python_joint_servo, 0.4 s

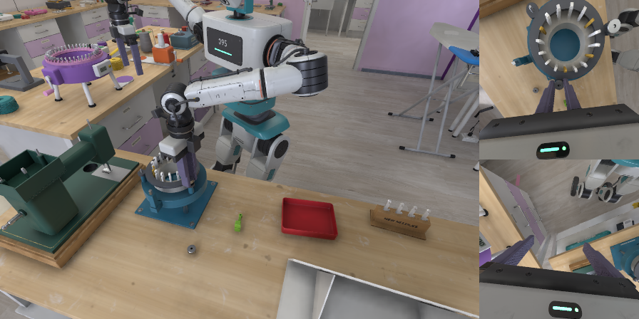R joints -16 126 26 114 -56 82 -146, 375 -332 303, 0 0 -100, 0 100 0, 128. L joints 108 46 -115 94 102 -78 155, 496 266 163, 0 1 -100, -93 -37 0, 22. Torso joints 373. Base. Camera 744 759 685, -52 -57 -64, -75 66 2
right.servo_j([-0.278, 2.199, 0.445, 1.984, -0.978, 1.423, -2.544])
right.gripper.move(0.128)
left.servo_j([1.886, 0.805, -2.005, 1.633, 1.776, -1.365, 2.706])
left.gripper.move(0.022)
torso.move(0.373)
base.move(0.000, 0.000, 0.000)

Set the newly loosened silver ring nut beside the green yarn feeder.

right.servo_j([-0.278, 2.198, 0.445, 1.985, -0.978, 1.423, -2.544])
left.servo_j([1.890, 0.810, -2.000, 1.639, 1.779, -1.364, 2.709])
left.gripper.move(0.000)
